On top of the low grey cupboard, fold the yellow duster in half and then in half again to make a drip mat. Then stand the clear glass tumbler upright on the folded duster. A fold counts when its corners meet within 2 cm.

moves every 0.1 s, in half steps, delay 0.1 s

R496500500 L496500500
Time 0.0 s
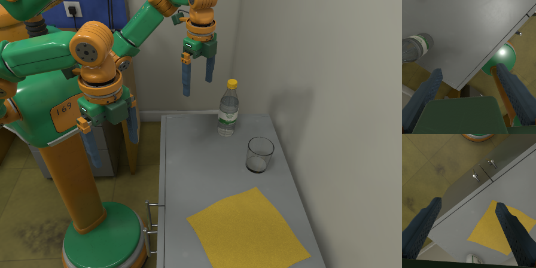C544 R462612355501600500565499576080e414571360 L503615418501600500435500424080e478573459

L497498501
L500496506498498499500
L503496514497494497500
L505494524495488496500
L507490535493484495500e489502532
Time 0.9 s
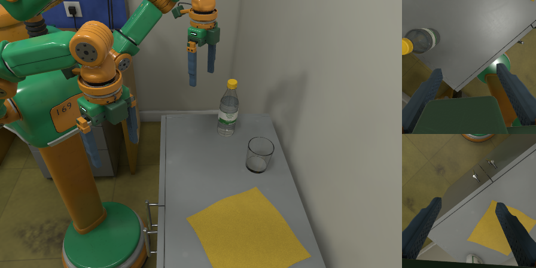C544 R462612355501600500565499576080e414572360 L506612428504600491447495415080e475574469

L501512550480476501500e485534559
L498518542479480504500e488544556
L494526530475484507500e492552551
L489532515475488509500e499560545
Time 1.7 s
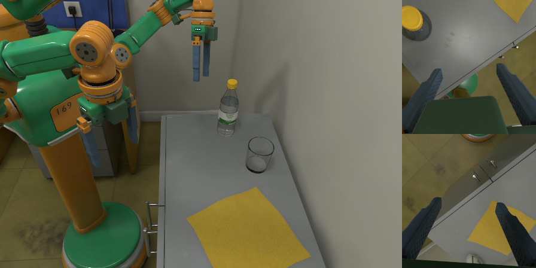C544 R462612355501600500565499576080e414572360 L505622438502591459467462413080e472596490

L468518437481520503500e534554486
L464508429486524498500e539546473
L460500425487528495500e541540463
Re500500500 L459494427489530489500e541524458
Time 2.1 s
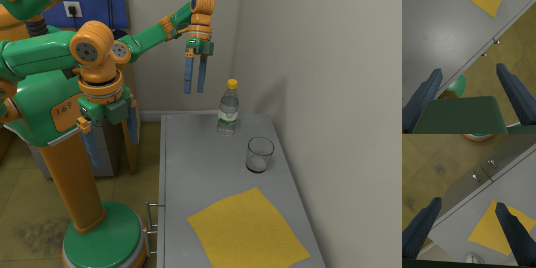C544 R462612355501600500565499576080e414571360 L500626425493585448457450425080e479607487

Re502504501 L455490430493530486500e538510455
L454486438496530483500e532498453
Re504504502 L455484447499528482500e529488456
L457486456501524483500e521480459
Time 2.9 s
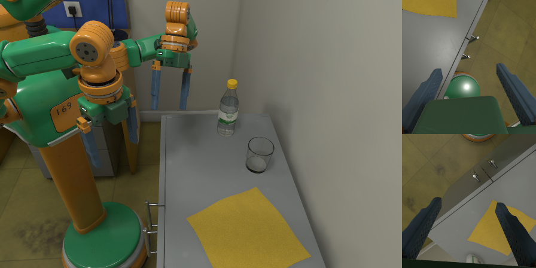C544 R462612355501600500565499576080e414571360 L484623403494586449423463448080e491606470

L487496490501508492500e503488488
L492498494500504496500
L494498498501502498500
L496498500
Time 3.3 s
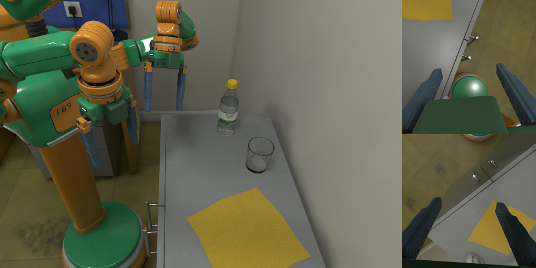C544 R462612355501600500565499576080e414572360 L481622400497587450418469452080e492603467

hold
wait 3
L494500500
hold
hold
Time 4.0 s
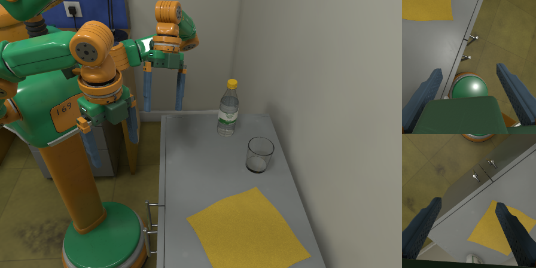C544 R462612355501600500565499576080e414572360 L481622400496587450418469452080e492603467

hold
L515508485502498496497
L534520469503496493493
L551534454504494491500
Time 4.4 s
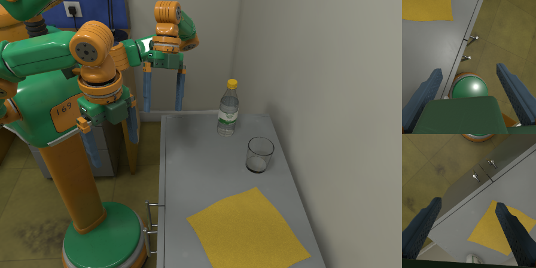C544 R462612355501600500565499576080e414572360 L482622399497587451417470452077e492603466

L560544449504494491496
L563552446505494489500
L563556448503494488497
L561558447503494488500
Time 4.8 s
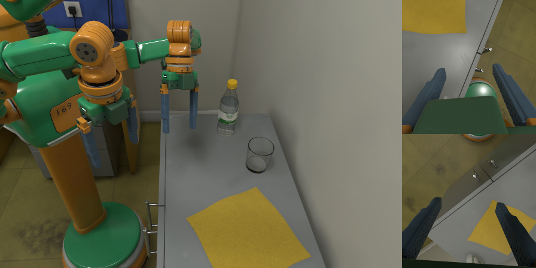C544 R462612355501600500565499576080e414572360 L494631389504589454418477448069e495606459

L560560449503492488496
L560562449505492489500
L559564451505494489496
L557564452503494486500
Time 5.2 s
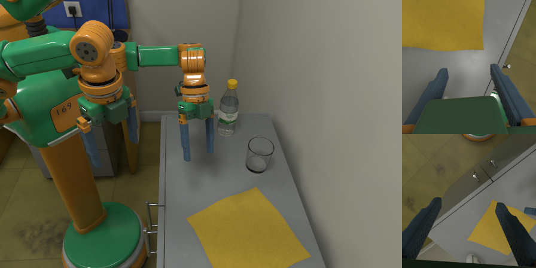C544 R462612355501600500565499576080e414571360 L507643379511590458419484444062e496610450

L556566454503492486495
L552564459505492487500
L546562461505492487497e492514447
L537552468505494487500
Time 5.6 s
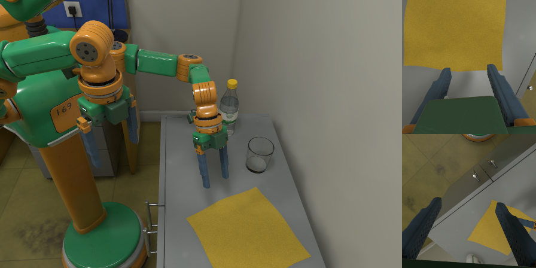C544 R462612355501600500565499576080e414571360 L519657369520590462420492440053e495615440

L526538478505494489500
L513520488501496492500
L503506497500498496500
hold
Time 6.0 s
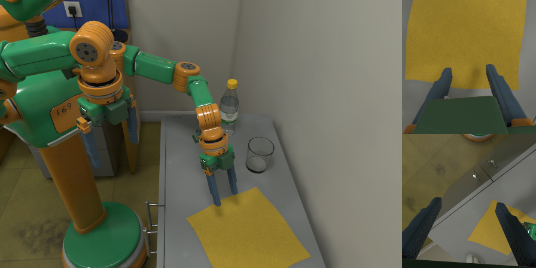C544 R462612355501600500565499576080e414571360 L526665364527590466422499437050e494617433

hold
L500524500
L503546499
L503554499
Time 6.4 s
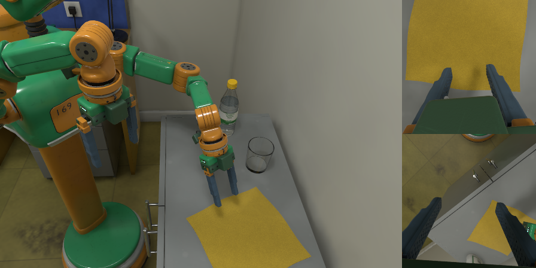C544 R462612355501600500565499576080e414571360 L526667364528590466423500437050e494618433

L503548499
L500538500
L497530501
L497522503
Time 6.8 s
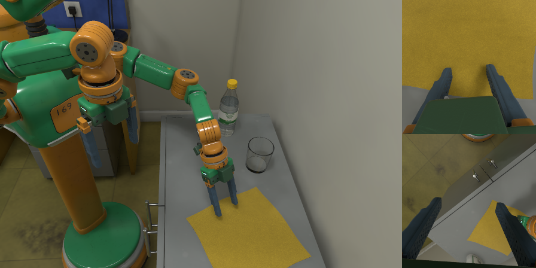C544 R462612355501600500565499576080e414571360 L527677364527590466423500437050e493623432

L497516501
L497506501
hold
hold
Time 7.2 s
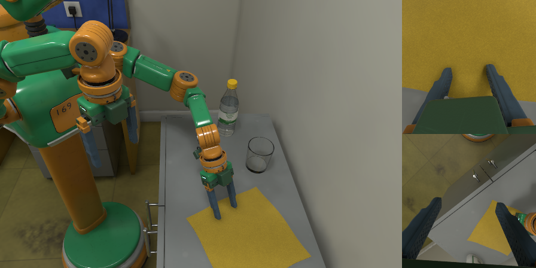C544 R462612355501600500565499576080e414571360 L527681364528590466423500437050e492624432

L487502512
L472502525
L459502542
L453502552
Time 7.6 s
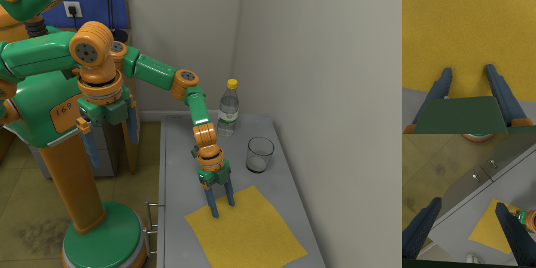C544 R462612355501600500565499576080e414571360 L525681366528590466423500437050e493625435

L449502555e508496555
L450502557
L454502559
L456502560
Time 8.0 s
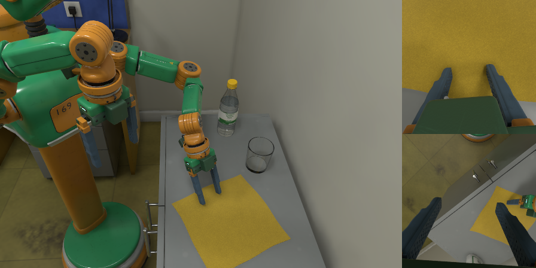C544 R462612355501600500565499576080e414571360 L515681376529589466423500437050e495624448

L458502560
L459502563
L463502563
L467500560
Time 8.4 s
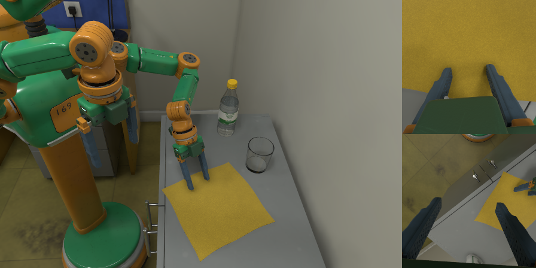C544 R462612355501600500565499576080e414572360 L507681389529589465423500437050e493624460

L472500551
L480498539
L491484522502486501500
L501466507502472501500
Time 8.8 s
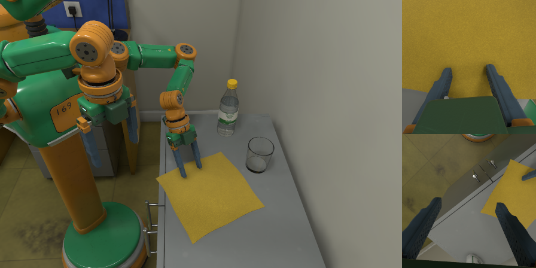C544 R462612355501600500565499576080e414572360 L502681399528590466423500437050e490622470

L512458498500462500500
L519458495500462500500
L526462495500462500500
L530466495501460498500
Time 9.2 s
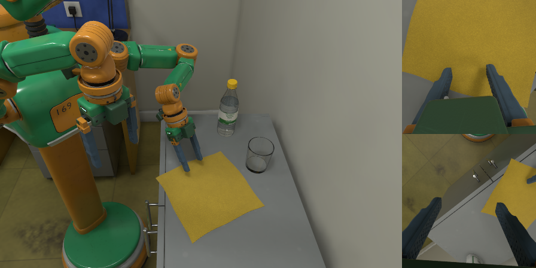C544 R462612355501600500565499576080e414572360 L504673400535590473440500420050e492621466

L535470493501460498500
L540472493501462498500e510488459
L544476492501462498500
L544480492499460497500
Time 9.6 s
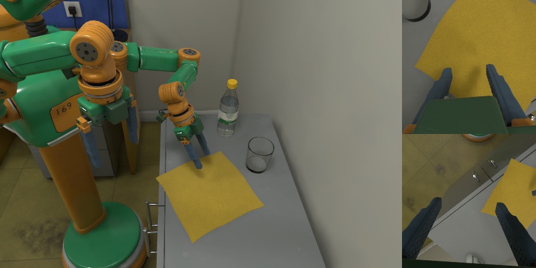C544 R462612355501600500565499576080e414572360 L512667399541590484464500407050e495619458

L545484490499460497500
L547486491499462497500
L546490493499462497500
L544494492502462496500
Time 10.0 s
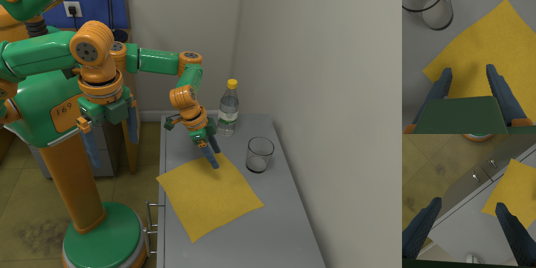C544 R462612355501600500565499576080e414572360 L522663397544590496492500400050e496618449

L542498492502462496500
L538502492500462496497
L535506495500462496500
L529510497499462497500
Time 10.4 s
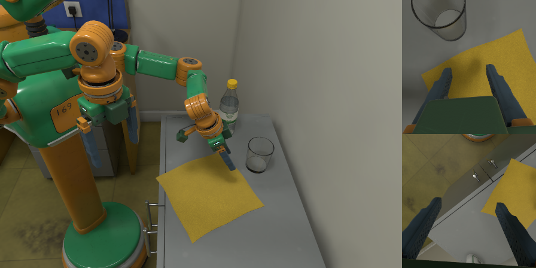C544 R462612355501600500565499576080e414572360 L531663395544589510521501402047e495617439

L523512497499464497500
L517514496499468497500
L508510497500480496500
hold
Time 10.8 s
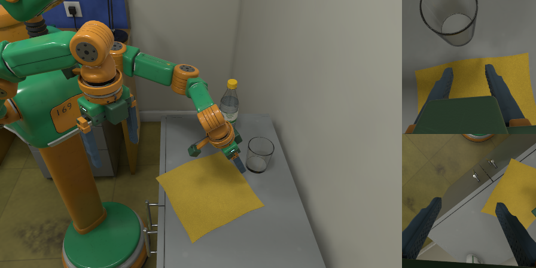C544 R462612355501600500565499576080e414572360 L536665395540589521545501411047e493617429

hold
L498498504500500500500
hold
hold
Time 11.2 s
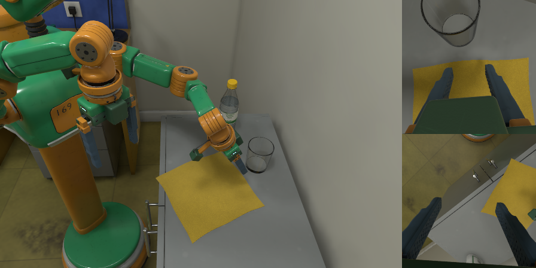C544 R462612355501600500565499576080e414572360 L537665395540589523549500413047e492617428

hold
R498506499500502500500
R501518498499510502500
R504534495500520504500e512516486
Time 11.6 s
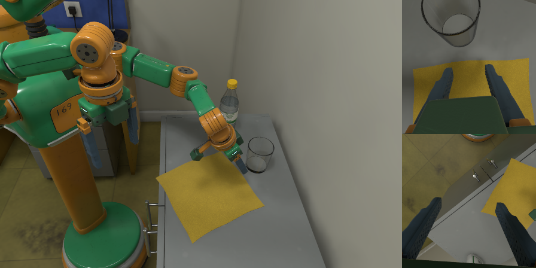C544 R462613355501600500566499575080e414572360 L537665395540589522549500413047e492617428

R509550495500530504500e516526476
R515566495500540504500e520534472
R519580497500548504500e523544471
R521588502499554502500e524550467
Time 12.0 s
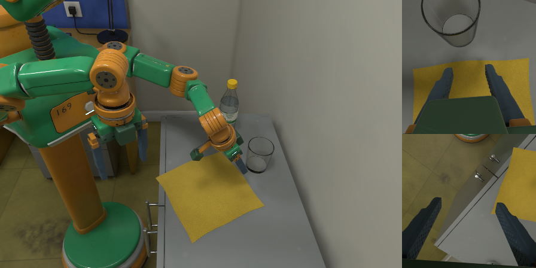C544 R465625354496600501582502557080e417576356 L537665395540589522549500413047e492617428

R525594508500562500500e523560464 L496500500
R530594517502566494500e521566465
R536594523505570489500e516572466
R540590529509574484500e511576468
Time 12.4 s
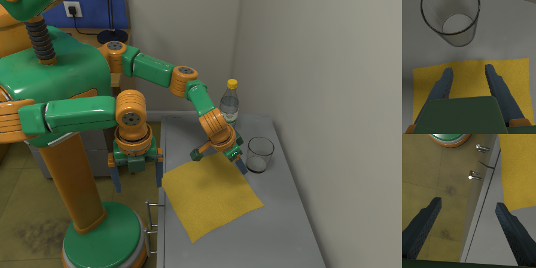C544 R472645356498600504599502515080e421588349 L537666394540589522549500413047e492617428

R542578535514576482500e505576472
R545566538521578481500e501576477
R546552536524578478500e497580477
R544538531526574478500e492572482
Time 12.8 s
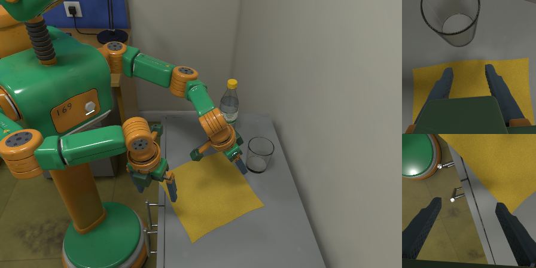C544 R481660363513598513592493461080e423603344 L537666394540589522549500413047e492617428

R539526525530570480500e488564487 Le498506495
R534518518528560484500e489556491 Le498498499
R528510511525552487500e489548495
R520506508520540489500e489534495
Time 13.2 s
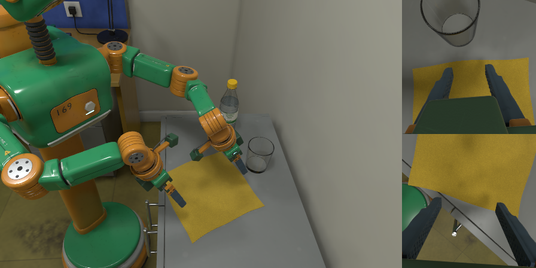C544 R490665368533592521563496422080e421617341 L537666394540589522548500413047e492617428

R512502503512526492500e494520498
R504500502506512496500e499514502
R500500500
hold
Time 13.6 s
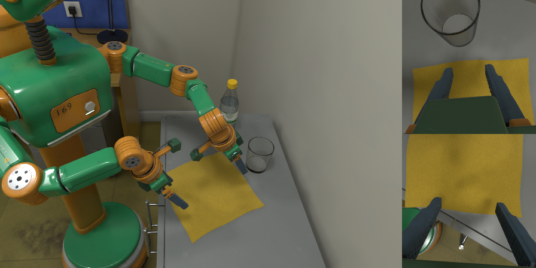C544 R492666369540589523549500413080e419622340 L537666394540589522549500413047e492617428

hold
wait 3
R493498501
hold
hold
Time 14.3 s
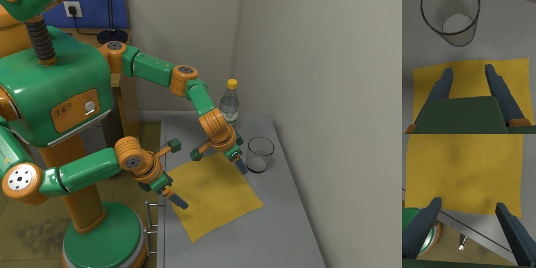C544 R492666369540589523550500413080e419622340 L537666394540589522549500413047e492617428

hold
R498520506500500500480 L503518503
R497538507500500500471 L507536505
R497546507 L507544505500498500500
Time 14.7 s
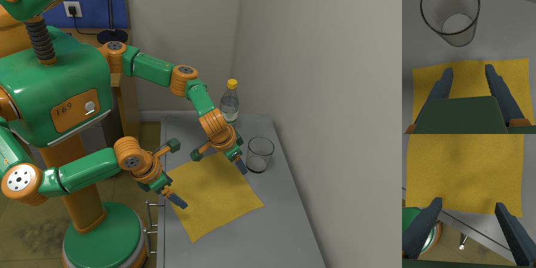C544 R492667369540589523550500413067e419623340 L537667395540589522549500413047e492617428

R498542506 L505542504
R498536504 L501536503
R497532501500500500497 L497532501
R496526500 L497524501
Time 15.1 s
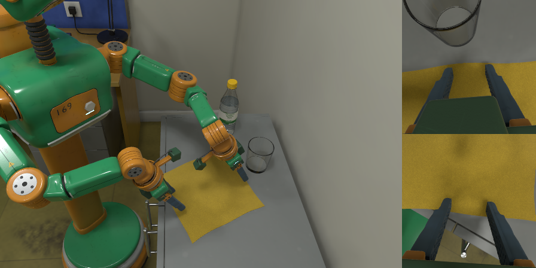C544 R492677370540589523550500413048e419628341 L539677395540589523549500413047e491622427

R496522500 L497520501
R496516500 L497514501
R497510501 L497510501
hold
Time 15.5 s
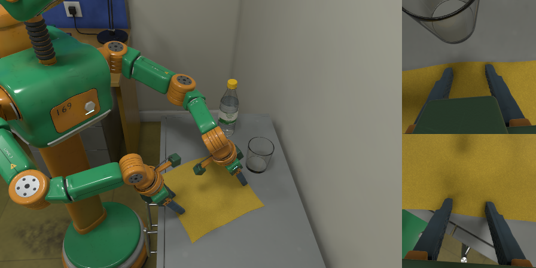C544 R492680370540589523550500413048e418630342 L539681395540589523549500413047e490624426

R498508499
L497506501
hold
R498508499500500500490 L497506501500500500490
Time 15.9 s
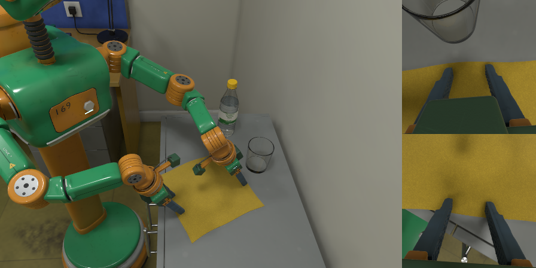C544 R492680370541588523549500413048e418630342 L539681395541589523549500413047e490624426

R498508499500500500490
R498508499499500497490 L497506501503500499490
R500508500501500498490 L500508500503500499490
R500508500501500498490 L500508500501500498490
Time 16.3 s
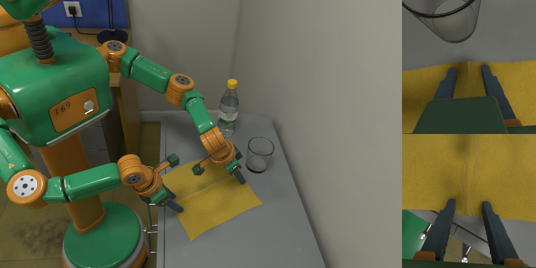C544 R492680370542588524549500413036e418630341 L538681395541588523549500413036e490624426

R501508498501500498490 L499508502501500498490
R500508500501500498490 L499508502503500499490
R500508500499500502491 L501508503502500501491
R500508500498500504491 L502508501499500502492
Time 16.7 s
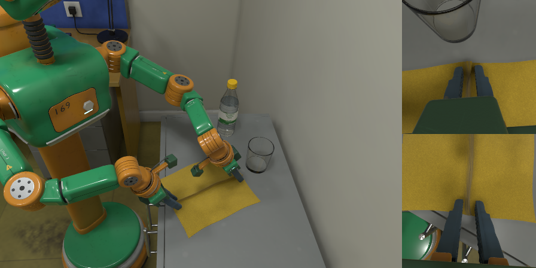C544 R492680370544586525549500413010e417631341 L538680395543587525549500413009e490624426

R501508498496500505495 L502508501498500504500
L502508501498500506500
hold
L502508501499500502495
